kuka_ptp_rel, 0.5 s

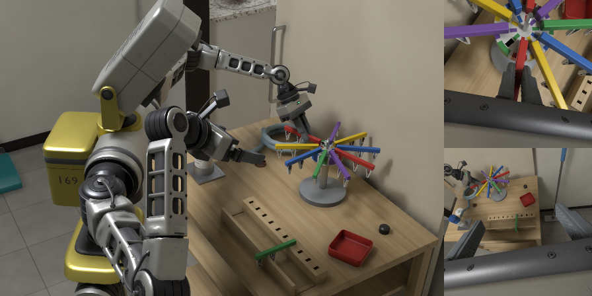R joints 89 59 -22 132 -74 90 37, 320 -152 546, 58 60 -55, 70 -72 -5, 110. L joints 86 79 -99 79 -62 50 -48, 505 462 189, 47 -33 -82, -58 -82 0, 11. Torso joints 481. Base. Camera 368 -1201 1236, -6 83 -55, 100 8 1

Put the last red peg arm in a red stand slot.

L: PTP_REL {A1 -0.82, A2 -0.27, A3 -0.16, A4 -0.31, A5 0.48, A6 -0.84, A7 -0.62}
L: GRIP(0.0)
